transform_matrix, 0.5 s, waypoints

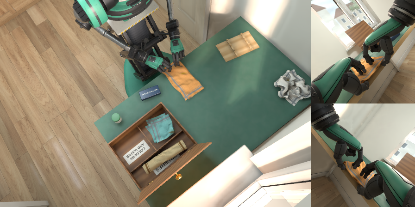R 311 -11 809, 49 26 -83, 73 41 55, 29, tips 15 26 124, 24 70 125, 6 70 125, -10 40 65, -22 39 58. L 312 62 808, 48 -24 -84, -73 41 -54, 27, tips 16 -28 124, 23 -69 125, 6 -69 125, -10 -40 65, -21 -39 59. Base. Camera 951 -352 2203, -34 11 -93, 59 80 -12
right matrix: -0.482 0.726 0.490 0.311 0.876 0.409 0.255 -0.011 -0.015 0.552 -0.833 0.809; gripper: 0.029; thumb: 0.015 0.026 0.124; index: 0.024 0.070 0.125; middle: 0.006 0.070 0.125; ring: -0.010 0.040 0.065; little: -0.022 0.039 0.058
left matrix: -0.477 -0.733 0.484 0.312 -0.879 0.411 -0.243 0.062 -0.021 -0.542 -0.840 0.808; gripper: 0.027; thumb: 0.016 -0.028 0.124; index: 0.023 -0.069 0.125; middle: 0.006 -0.069 0.125; ring: -0.010 -0.040 0.065; little: -0.021 -0.039 0.059
base: 0.000 0.000 0.000

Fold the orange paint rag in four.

right matrix: -0.505 0.744 0.438 0.309 0.863 0.441 0.246 -0.013 -0.010 0.503 -0.865 0.812; gripper: 0.023; thumb: 0.015 0.030 0.123; index: 0.023 0.066 0.125; middle: 0.006 0.065 0.124; little: -0.021 0.039 0.059
left matrix: -0.499 -0.746 0.442 0.311 -0.866 0.440 -0.236 0.063 -0.019 -0.500 -0.866 0.812; gripper: 0.016; thumb: 0.016 -0.037 0.121; index: 0.023 -0.063 0.124; middle: 0.006 -0.062 0.123; ring: -0.010 -0.040 0.064; little: -0.021 -0.039 0.057
